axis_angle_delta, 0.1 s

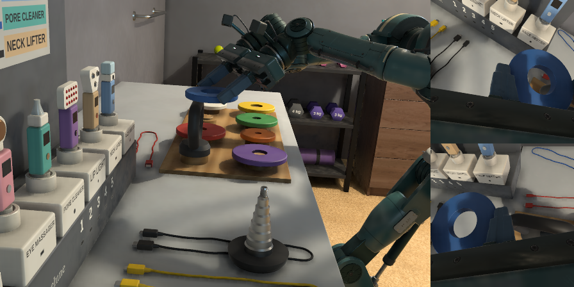R 684 -110 222, 79 0 -62, 0 -100 0, 0. L 685 22 223, 79 0 -61, 0 -100 0, 0. Base. Camera 1051 938 434, -34 -89 -30, -94 34 6

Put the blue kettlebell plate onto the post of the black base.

right position: -0.5 1.3 0.5; rotation: 0.44 -0.22 0.87 2.7; gripper: 0.0
left position: -0.4 -1.3 0.5; rotation: -0.58 -0.26 -0.77 2.2
base: 1.1 2.1 6.2
